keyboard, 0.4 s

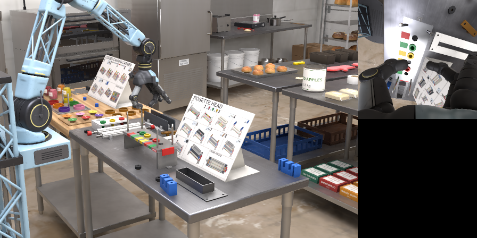R -155 622 2269, 0 100 -2, 70 2 71, 42, tips 0 -34 158, 30 122 159, 0 31 160, -30 123 159. Base. Camera 841, 0 29 96, 100 0 0

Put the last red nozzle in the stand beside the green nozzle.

> a43 f16 w104 q10 ring 0 1 -1
